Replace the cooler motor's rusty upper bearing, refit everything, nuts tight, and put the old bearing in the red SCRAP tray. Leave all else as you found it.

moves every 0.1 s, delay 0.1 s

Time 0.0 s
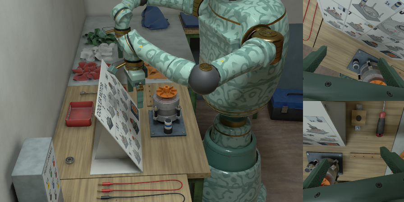C532 R468683616500600501468499595110e486629686 L484681537501600500467500594110e538634490

hold
B496501496
B485505486
R502499501 L502499501 B471510473
R505497501 B459515462
B451520453
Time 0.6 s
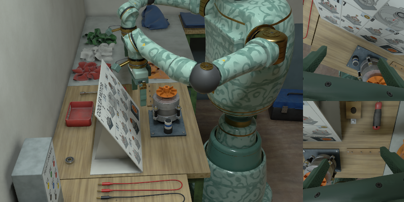C532 R478683623500600501473499596110e496629690 L489681543501600500472500596110e540634493

B447521451
B449519452
B454517457
B463513466
L499500499 B475508477
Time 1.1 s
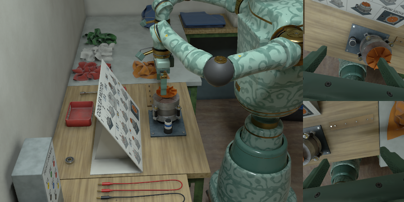C532 R513683641500600500491499600110e542629704 L510681560501600500490500599110e550634502

B489504490
hold
hold
hold
hold
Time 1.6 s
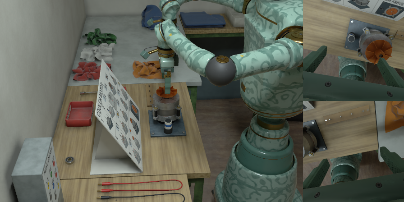C532 R518683642500600501494499600110e554629706 L512681562501600500493500600110e553634503

hold
hold
hold
R501499499
R503499497499501499500
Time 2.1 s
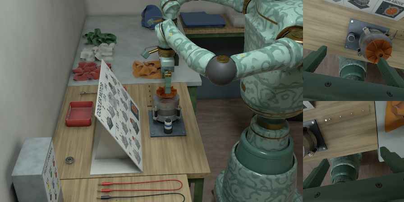C532 R518683643500600501494499600110e554629706 L513681562501600500493500600110e553634503

R504500494497501499500
R505501490495502498500e500500500
R508501487493503497500e501498501
R511500483492504496500e500499500
R513499479490506494500e500500500
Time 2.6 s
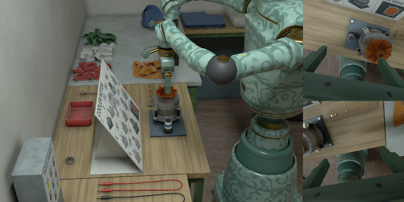C532 R521683637504600492498508600110e554629706 L513681562501600500493500600110e553634503

R514498476488507493500e500500500
R516496472487508491500e500501500
R519493469486510489500e499501499
R520490467484512487500e500501500
R521487464483514485500e500501500
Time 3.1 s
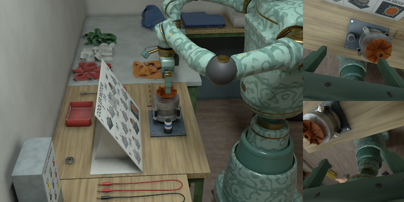C532 R530681622516593467517530594110e553629705 L513681562501600500493500600110e553634503

R521482463483517482500e500501500
R520477462483519479500e500501500
R517472461482521476500e500501500
R514468462482523472500e500502500
R509465464483525468500e500503500
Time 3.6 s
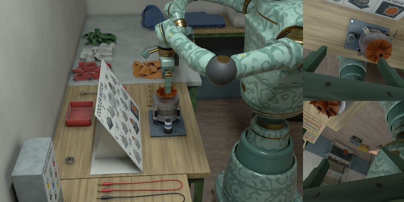C532 R540670601529567432561542567110e553629705 L513681562501600500493500600110e553634503

R502462467484526465500e500502500
R495462471486527462500e500502500
R487464475487529459500e500503499
R479468480488530456500e500503499
R472474486489530454500e500502500
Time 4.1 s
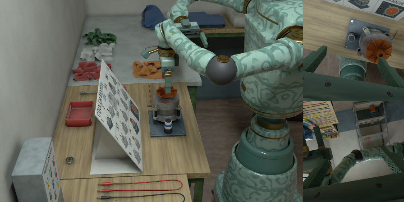C532 R537650584518526405598493516110e553629705 L513681562501600500493500600110e553634503

R466482491491530453500e500502501
R462490497492530452500e500501500
R460497503493531452500
R461505509494531453500
R463511514495531455500
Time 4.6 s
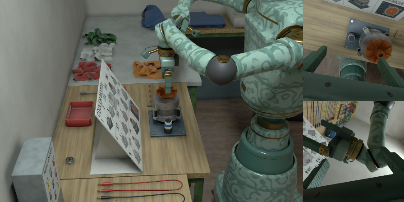C532 R517644582475513404551418476110e552628704 L513681562501600500493500600110e553634503

R467515518496530457500e500494500
R473518521497530458500e500493500
R481521524499529460500e500489498
R489522526500529462500e500488498
R496523527501528464500e500488498
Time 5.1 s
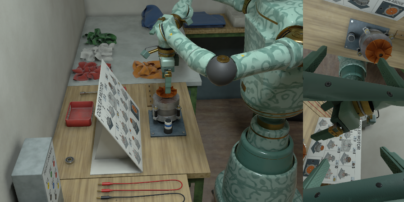C532 R502654594446540426462410479110e552624704 L513681562501600500493500600110e553634503

R503523528503527466500e500487497
R510522529504526469500e501487498
R517520528505524471500e501488498
R521517527506523472500e501488499
R524514526507521474500e501489498
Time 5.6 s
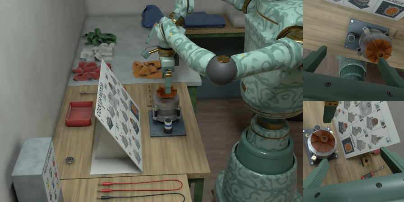C532 R507666609452576456414450508110e553618703 L513681562501600500493500600110e553634503

R526510525508519477500e501490498 Le501498499
R527507524509517480500e501490498 Le500499499
R527505522509515482500e501492498
R526502519508513483500e501493498
R525500518508512485500e501491497
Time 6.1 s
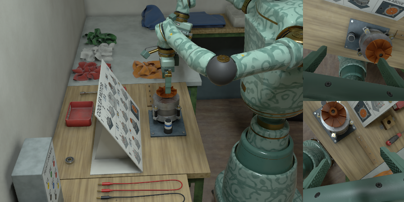C532 R521670622475595480408483534110e554613703 L513681562501600500493500600110e553634503

R523498516508510487500e501492498
R521497514507508489500e501494498
R518497512506507491500e501496499
R515496510506505492500e500497499
R512496508505504494500
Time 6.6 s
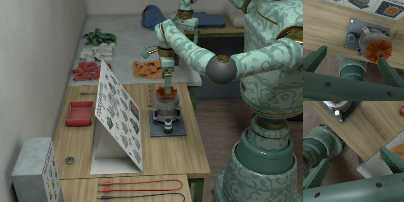C532 R532669630494600495413497548110e555610702 L513681562501600500493500600110e553634503

R509497505503503496500
R506498503502502497500
R503499502
hold
hold
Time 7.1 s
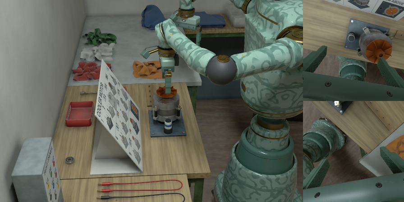C532 R536668632500600500415500552110e555608702 L513681562501600500493500600110e553634503

L508496497500507500500
L516492495500515500500
L522489492500521500500
L528488490500526500500
L533486488500531500500e512501481
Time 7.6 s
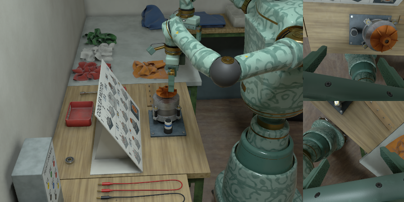C532 R536668632500600500415500552110e555608702 L520677560500600500518500598110e555633499

L535484488500534500500
L533485488500532500500
L530487489499529499500
L524490491499524499500
L518492494500518499500
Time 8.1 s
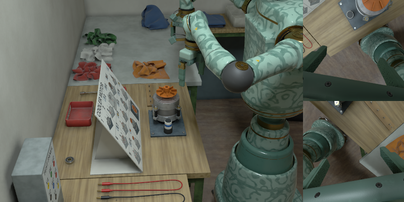C532 R536668632500600500415500552110e555608702 L537670553499600500570500572110e562632489

L511495497500510499500
hold
hold
hold
L496503505500500500460
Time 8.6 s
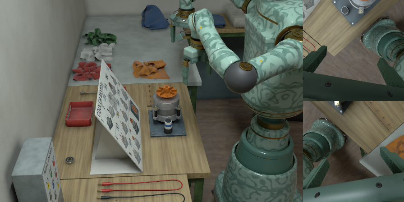C532 R536668632500600500415500552110e555608702 L541668552500600500578500562110e564631486

L492506510500500500460e491509511
L488509516500500500460
L483512520500500500473
L480515525
L477516529
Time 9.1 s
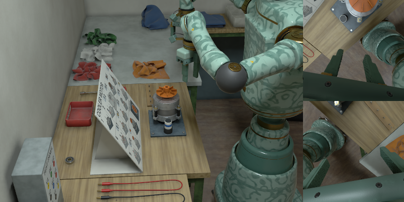C532 R536668632500600500415500552110e555608702 L534673560501600500578499562044e559635493

L476517530500500501500
L476518530e486519533
L476517529e489520534
L477516528
L481514524
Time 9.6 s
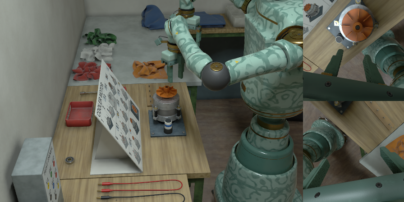C532 R535668632500600500415500552110e555608702 L521683576501600500578499562044e551643511

L485511519
L489507513
L493504509
L497502505
L499500501500501501500
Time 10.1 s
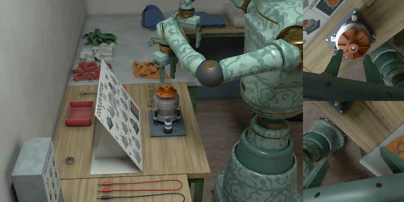C532 R536668632500600500415500552110e555608702 L515688585501600500578500562044e548648523

hold
hold
hold
L501500500
L501502500
L500506500
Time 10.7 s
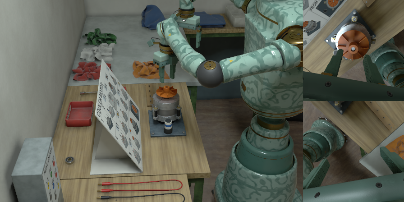C532 R536668632500600500415500552110e555608702 L514688585500600500579500562044e548648523

L500512499
L500516500
L500517500e504517501
L500515500
L500512500
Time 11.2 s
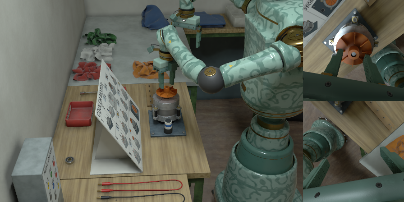C532 R536668632500600500415500552110e555608702 L514696584500600500579500562044e550654523

L500507500
L501504500
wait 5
L501499500
hold
hold
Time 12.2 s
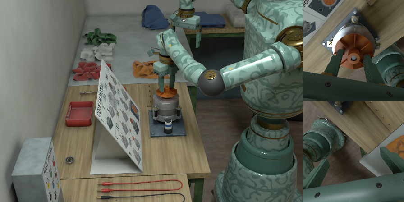C532 R536668632500600500415500552110e555608702 L514699584500600500579500562044e551657524

L501499500501500500460
L501499500501500500460
L500500500500500500467
hold
hold
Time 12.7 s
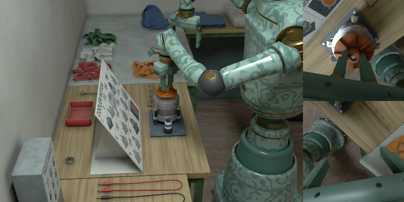C532 R536668632500600500415500552110e555608702 L514699584500600500579500562025e551657524

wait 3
L501498500
L501496499
L500493500
L501490500
L501487500
L501483500
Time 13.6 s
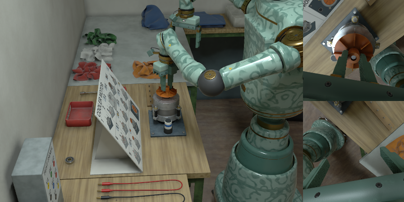C532 R535668632500600500415500552110e555608702 L514699584500600500579500562025e550656523

L502480500
L501488500
L499488499
L500485498
L500485489
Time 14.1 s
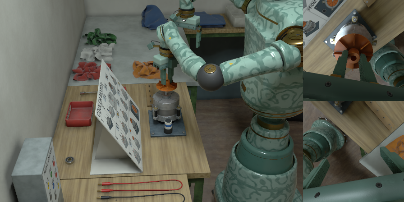C532 R535668632500600500415500552110e555608702 L514690584500600500579500562025e549650523

L499486477
L496492464e507499473
L494497454e511504468
L494500450e514504466
L494500449e515502467
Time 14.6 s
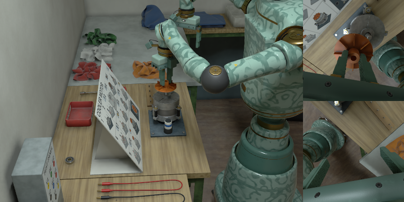C532 R535668632500600500415500552110e555608702 L512685569500600501579500562025e551648511

L495500450e516502470
L494501450e516503473
L494504451e517506476
L494508452
L494515454
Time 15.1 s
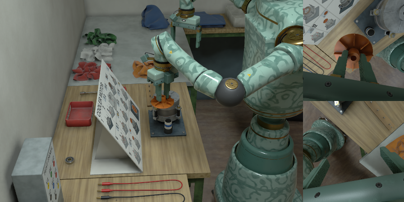C532 R536668632500600500415500552110e555608702 L509686541500600501579499562025e561650495

L494523457
L495531463
L496538469
L497543477e513529502
L497546484
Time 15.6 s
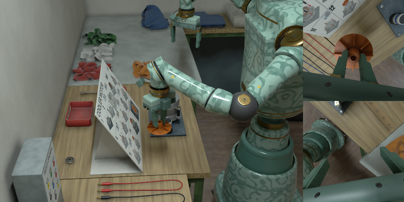C532 R536668632500600500415500552110e555608702 L506701519501600501579499562025e569659488

L498548491
L499546496499500502500
L499541499
L499533501
L500524502
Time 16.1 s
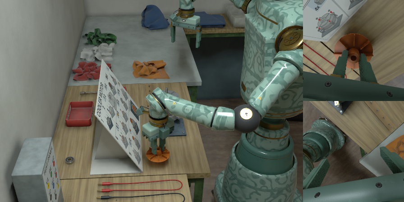C532 R536668632500600500415500552110e555608702 L505726513500600500579500562025e574672492

L500516501
L500509501
L500505501
L500504501
L501504501
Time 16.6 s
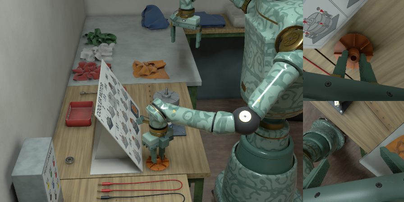C532 R536668632500600500415500552110e555608702 L505735513500600500579500562025e575675495

hold
hold
L500500500
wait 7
R501500500500500500460 L500500500500500500513
R501500500500500500460
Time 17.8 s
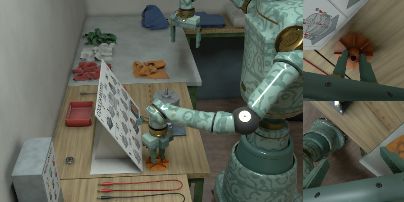C532 R536668632500600500415500552110e555608702 L505735514500600500579500562025e574675495

R500500500500500500460
R500499500500500500460
R501499500500500500460 L501499500
R501499500500500500478
hold
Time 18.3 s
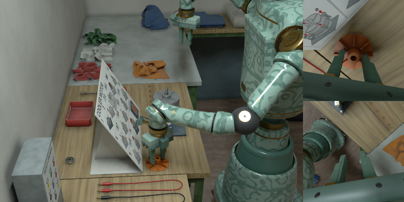C532 R536668632500600500415500552017e555608702 L505735514500600500579500562038e574676495

hold
R500501499 L500498500
R499504496 L501491500
R498508493500499500500 L501483500
R497512489 L501473500
R496515486 L501464502
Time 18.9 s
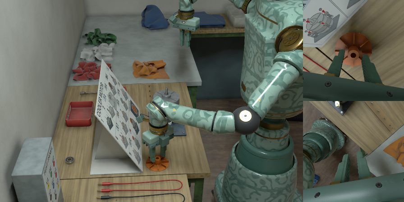C532 R535670630500600500414500551016e554609700 L505732514500600500579500562038e574674494

R495519482500499500500 L501456507500504500500
R494521480500498500500 L500453515500509499500
R494522479 L499458526500515499500
R494522479499499501500 L499467538500521499500
R494522479499499501500 L499479547500527500500
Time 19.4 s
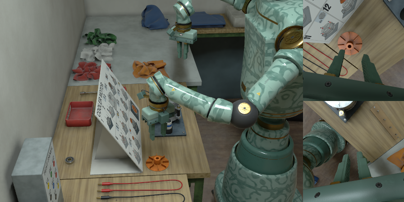C532 R532680621501600501413500550016e546615690 L505711518500600500584500554038e570665491

R494522479500498500500 L498490552500530500500
R494523478 L498496553500530500500
R494522478499499501500 L498498552500530500500e483506535
R494521480499499501500 L499499551500529500500e485507538
R495520482 L499499548500527500500
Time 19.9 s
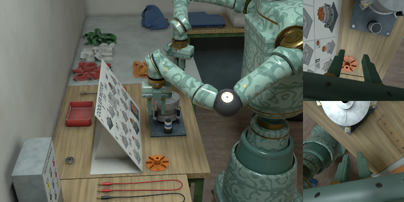C532 R528694608500600501412500547016e540623678 L503703548500600500600500497038e560665506

R496517484500499500500 L498499540500523501500
R497513487 L499500532500518501500
R498509491499499501500 L500499523500513500500
R499506495 L500499514500508500500
R500502497 L500499507
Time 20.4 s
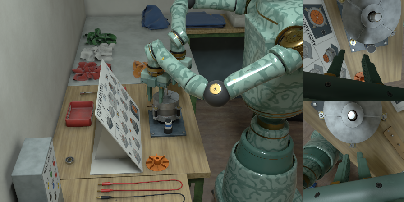C532 R526703601500600500411500546016e538630670 L503703568500600500591500458038e555665522

R500500499500500500500
hold
L501500500
hold
hold
R501499500
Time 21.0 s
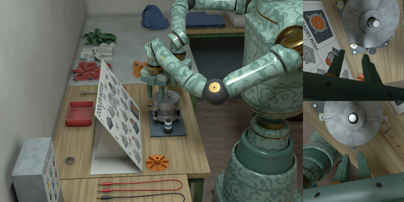C532 R525703600500600500411500545016e538630669 L503703570500600500590500456038e554665523

hold
R501499500
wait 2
R500504500 L500505500500501500478
R500510500 L500510500
R501515500 L500515500
R501516500 L500517500
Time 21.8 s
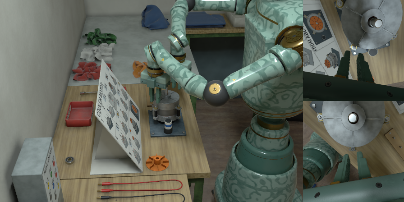C532 R525706600500600500411500545016e538632669 L502706570500600500589500455016e555667524

R501514500 L501515500
R501511500 L501511500e505510503
R500507500 L501507500
R500504500 L500504500
L500502500
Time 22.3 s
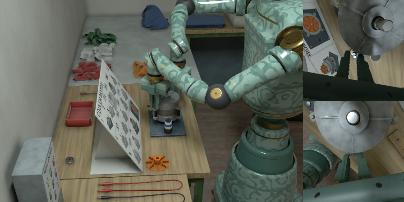C532 R525713600500600500411500545016e538637668 L503713570500600500589500455016e557672525

hold
hold
R501500500500500500484 L501499500500500501484
R500500500500499500500
R500499500500497500500 L501499500500498500500
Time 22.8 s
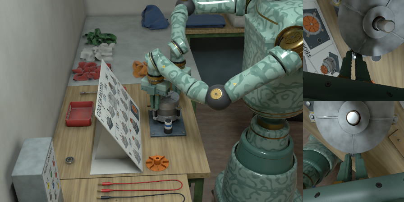C532 R525713600500600500411500545009e538637668 L502714570500600500589500455009e558672525

R500499500500495500500 L501499500500495500500
R500499500500491500500 L501499500500491500500
R500499500500488500500 L501500500501487500500
R499499500500486500500 L502500500501485500500
R499499500500486500500 L502500500500486500500
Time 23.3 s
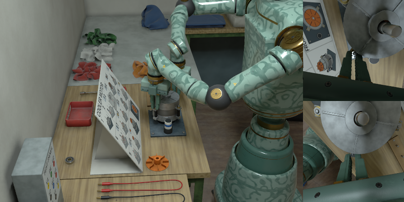C532 R525713600500600500405500531009e538638668 L503714570500600500595500470009e557672525

R500499500500491500500 L501500500500492500500
hold
hold
R501499499500509500510 L500500500500508500510
R501499499500520500505 L500499501500519500505
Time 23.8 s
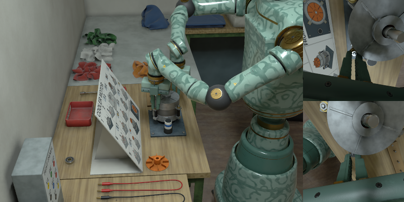C532 R525713600500600501402500522010e538639668 L503714570500600500598500478009e557672524

R502500499500536500500 L499499501500536500500
R504500499500550500500 L498500501499551500500
R504499498501556500500 L498500502499557501500e501503508
R503499497501554499500 L498499503499554501500
R501500498500534500500 L500499502499534501500
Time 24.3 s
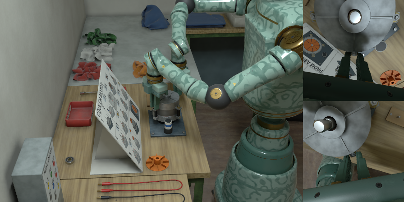C532 R526713599500600501450499587014e538633666 L502714571500600500550500413014e558672526

R500500500500512500500 L500499500500512500500
hold
hold
R501499500499491500486 L501499500500491500486
R501499501499480500500 L501499499500480500500
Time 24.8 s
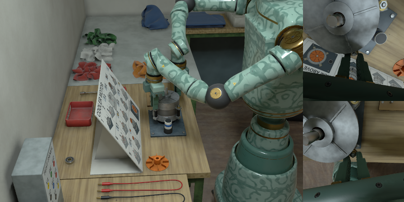C532 R526713599500600500467500594014e538632665 L502714571500600500533500406012e558672527

R500500501499464501500 L502500498500464500500
R499500502500449501500 L502500498501449500500
R498500502500442500500 L503500498501443500500
R498500501500445500500 L503500499501446500500e500501496
R499500501499466500500 L502500499500466500500
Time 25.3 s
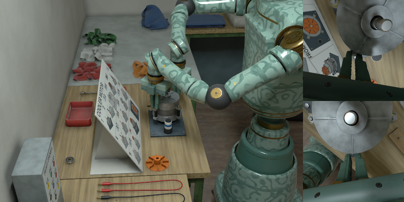C532 R525713600500600500408500539009e538637668 L503713570499600500592501461009e557671525

R500500500 L501500500500488500500
R500500500500498500500
hold
hold
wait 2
R501500500500508500510 L500500500500509500510
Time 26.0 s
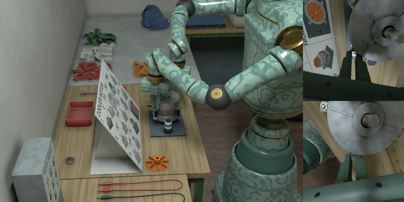C532 R525713600500600500402500520009e538639669 L503713570499600500598501480009e557672524

R502500500500520500505 L499500500500520500505
R502500499500536500500 L499500501500536500500
R503499498501550500500 L498499502499550500500
R503499498501557499500 L498499502499557500500e501502508
R503499497500554499500 L499499502499554500500
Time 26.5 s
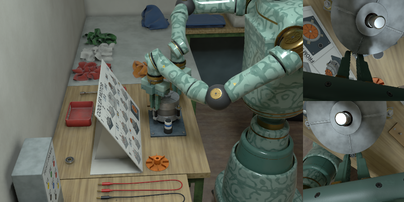C532 R526713599500600500425499566014e538635667 L502714570500600500575500434014e557672526

R502499498500534500500 L500500502499534501500
hold
L500499500
R500500500500500500500
hold
R501500500500498500493 L501499500500499500493
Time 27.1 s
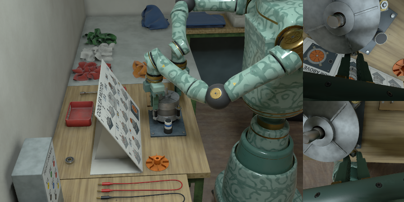C532 R526713599500600500469500595014e538632665 L502714571500600500532500405014e558672528

R500499501500491500500 L501499500500492500500
R500499501499482500500 L501499499501481500500
R499499501499465500500 L502499498501464500500
R498499502500449500500 L502499498501450499500
R498499502500443501500 L503499498501443499500
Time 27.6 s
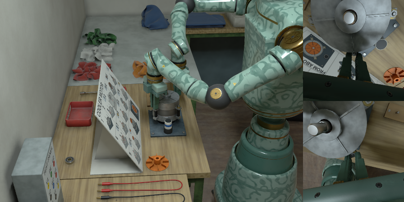C532 R526713599500600500441500581009e538634667 L502714571500600500560500420009e558672526

R497499501499446501500 L503499499501446500500
R498499501499466500500 L502499499500466500500e501501498
hold
R500499500 L501499500
L501499500500500500500
